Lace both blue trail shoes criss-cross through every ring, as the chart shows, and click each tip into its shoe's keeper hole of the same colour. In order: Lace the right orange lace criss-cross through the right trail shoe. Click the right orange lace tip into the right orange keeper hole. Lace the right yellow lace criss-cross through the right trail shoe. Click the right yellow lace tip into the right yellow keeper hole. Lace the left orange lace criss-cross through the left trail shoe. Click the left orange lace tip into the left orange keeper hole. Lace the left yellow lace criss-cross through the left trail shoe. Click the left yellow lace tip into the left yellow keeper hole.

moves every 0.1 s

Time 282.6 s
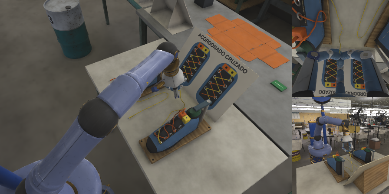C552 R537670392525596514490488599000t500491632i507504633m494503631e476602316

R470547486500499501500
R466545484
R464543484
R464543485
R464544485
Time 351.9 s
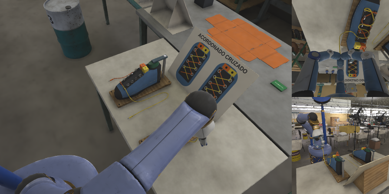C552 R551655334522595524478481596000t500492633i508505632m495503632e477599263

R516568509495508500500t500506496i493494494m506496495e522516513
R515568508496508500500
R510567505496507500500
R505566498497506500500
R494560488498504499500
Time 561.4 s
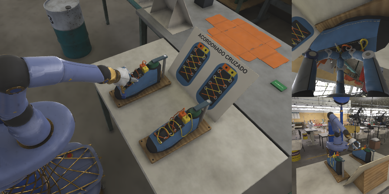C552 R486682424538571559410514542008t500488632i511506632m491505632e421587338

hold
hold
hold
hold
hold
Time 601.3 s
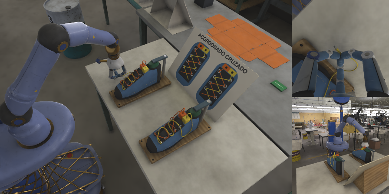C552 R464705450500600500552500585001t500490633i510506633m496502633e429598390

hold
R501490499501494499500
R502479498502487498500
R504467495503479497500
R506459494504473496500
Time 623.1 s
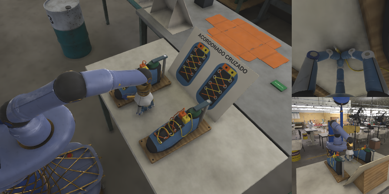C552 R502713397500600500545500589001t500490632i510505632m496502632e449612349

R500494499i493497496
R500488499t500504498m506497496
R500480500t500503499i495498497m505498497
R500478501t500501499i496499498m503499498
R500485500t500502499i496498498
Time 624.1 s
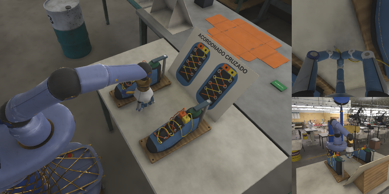C552 R502704397500600500545500589001t500490632i510505633m496502633e446608349

R501483500502498499500
R503479501505495498500
R505469502510490496500
R507461503514486494500e486491472
R507455505517483492500
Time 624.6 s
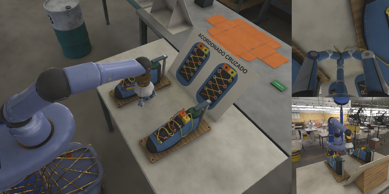C552 R504690399505599513533486594001t500490632i510505633m496502633e441603342

R507455507520483490500
R505457513523483488500
R504460519526483485500m504498497
R501466526529485483500i495498497e493520453
R499471530531487481500t500503498i495497497m505497496
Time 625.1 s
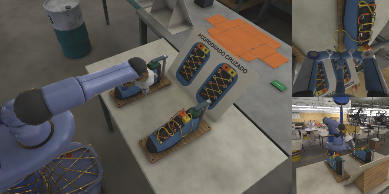C552 R507669408517582554497446584001t500490632i510505633m496502633e434605323

R498475532532489480500
R497477534533490479500
R496480533532492480500
R496485532531495481500
R496496529527498485500
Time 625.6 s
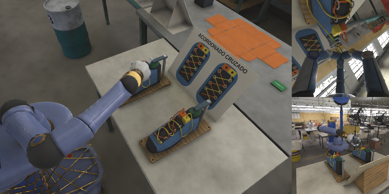C552 R506656425527534590461418543001t500490632i510505633m496502633e439631304

R496508525523499489500
R497515520518499493500
R497515516514500496500
R498510510508500498500i496498497m504498497
Rt500502499
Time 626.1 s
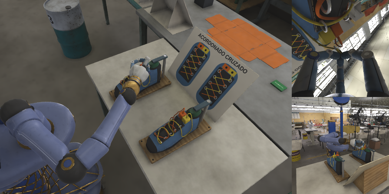C552 R505660435529504596451415519001t500490632i510505633m496502633e446661304

R499501500501500500500
hold
R500500500
hold
hold
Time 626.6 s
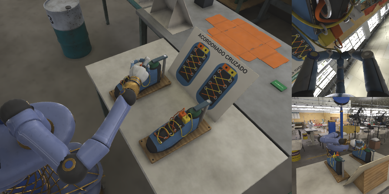C552 R505660435529503596451415518001t500490632i510505633m496502633e446662304

R501500499
R502502499
R503504498
R502504499
R501504499
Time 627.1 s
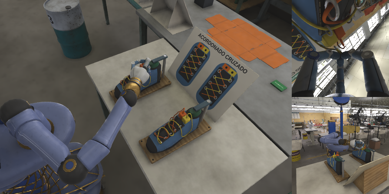C552 R506662434529503596451415518001t500490632i510505633m496502633e446664304

R500503500
R500503500
R500503500
R500504500
R500504500
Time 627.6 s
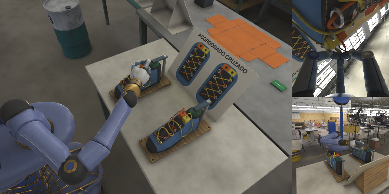C552 R506663434529503596451415518001t500490632i510506633m496502633e446665304

R500503500
R500499500
hold
hold
hold
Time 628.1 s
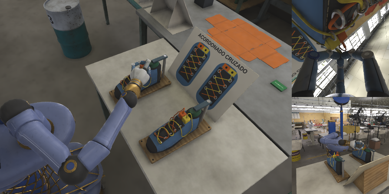C552 R506663434529503596451415518001t500490632i510506633m496502633e446665304

hold
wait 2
R500502500
R500503500
R500504499500499499500
hold
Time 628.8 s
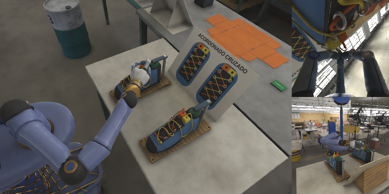C552 R506664434529503596450415518001t500491632i509506633m496503633e446666304

R500503500
hold
Rt500502499
Rt500503498i495496496m505496496
R500500500
hold
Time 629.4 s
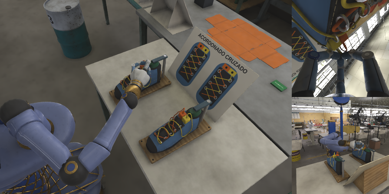C552 R506664434528503596450415517001t500491632i509507633m496503633e446667304

hold
hold
R500500500
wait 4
Rt500502499i496496497m503497497
Rt500499499i499498498m499500498
Rt500496500i502500499m494503499
Rt500496500m492504500
Ri503500500m493504501
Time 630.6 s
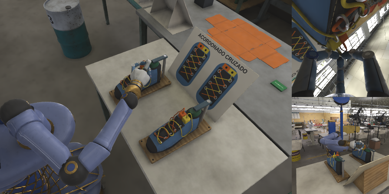C552 R506664434528503596450415517007t500488632i510506632m492505632e446667304

hold
R499498498i501500500m499501500
R498496494t500499500
R497493491495499500500t500496500i503502500m497502500
R498491492487497499500
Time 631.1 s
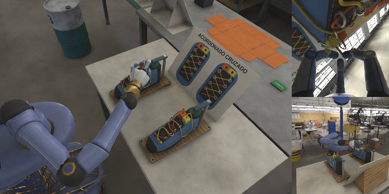C552 R505663432528505596450416519013t500485632i513507632m488507633e445664302

R499488493477494498500
R500486495470490498500
R500486497466488498500
R501489500464488497500
R501492502463489496500
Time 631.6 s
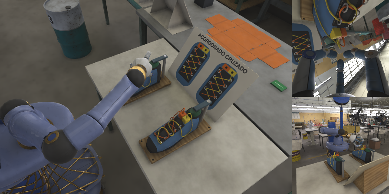C552 R504659429514552584440436549019t500483632i515508633m485509633e445628313

R500494505463489496500
R501496506463489496500
R501498507463488497500
R501499508463488498500
R501500509464487499500
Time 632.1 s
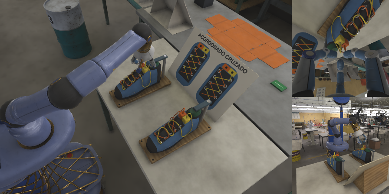C552 R504658431504592538425477563019t500483632i515508633m485509633e448610346

R501500508467488500500
R500501507473490501500
R499502505482494501500
R499503502491497501500
R500502500
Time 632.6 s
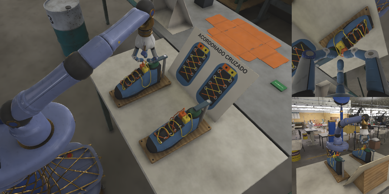C552 R504658432500600501417499555019t500483632i515508633m485509633e449614375

hold
hold
R500506501
R500513503
R500518504
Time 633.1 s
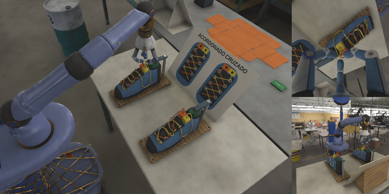C552 R504661433500600500417500555019t500483632i515508633m485509633e449615375

R500518503
R500516502500500499500
R500514501e505505494
R499510500e505505494
Re502502498
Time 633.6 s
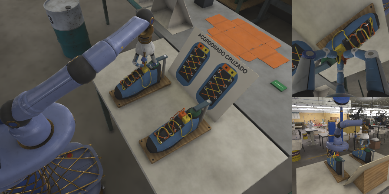C552 R504669434500600500417500555019t500483632i515508633m485509633e451618373

R500500500
hold
hold
Rt500504500i497499500m503498500
Rt500505500i496498500m504497500
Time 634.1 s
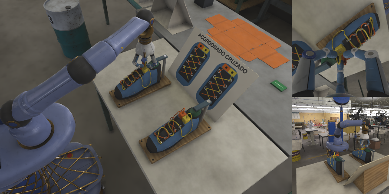C552 R504669434500600500417500555017t500484632i515508633m485509633e451617373

Rt500505500i496498500m504497500
Rt500504500i496497500m505497500
Rt500504500i496497500m505498500
Rt500504500i496497500m505498500
Rt500502500i495498500m505497500
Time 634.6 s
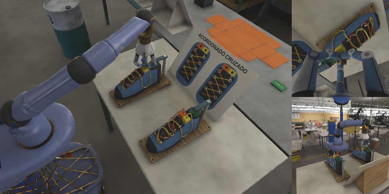C552 R504669434501600500417500555003t500490633i509505633m492505633e451617373

Rt500503498i495497496m506497496
Rt500509494i487493490m513493489
Rt500515489i481489482m519489481
Rt500515489i481489482m519489482
hold
